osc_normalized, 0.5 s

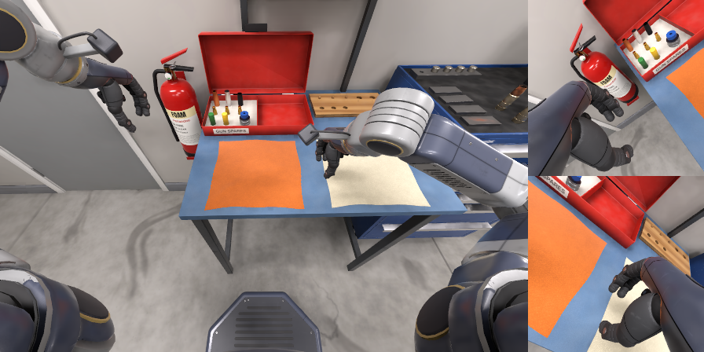R 429 -152 974, -1 0 -100, 100 2 -1, 41, tips 15 18 124, 24 74 125, 6 75 125, -10 40 66, -21 39 60. L 478 284 1078, 0 0 -100, -100 2 0, 42, tips 15 -18 124, 24 -74 126, 6 -75 125, -10 -40 66, -21 -39 60. Base. Head 0 52. Camera 108 0 1341, 61 0 -79, 0 -100 0

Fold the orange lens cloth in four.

[-0.057, 0.104, -0.157, -0.004, -0.001, 0.118, 0.32, 0.000, 0.000, 0.000, 0.000, -0.010, 0.000, 0.006, -0.023, 0.000, 0.001, 0.005, 0.003, -0.001, 0.007, -0.001, -0.188, -0.310, -0.390, 0.005, -0.014, -0.123, 0.33, 0.000, -0.005, 0.000, 0.000, 0.008, 0.000, 0.000, 0.030, 0.000, 0.000, -0.006, 0.003, -0.001, 0.000, -0.006, 0.000, 0.000, 0.000, 0.000, 0.000]
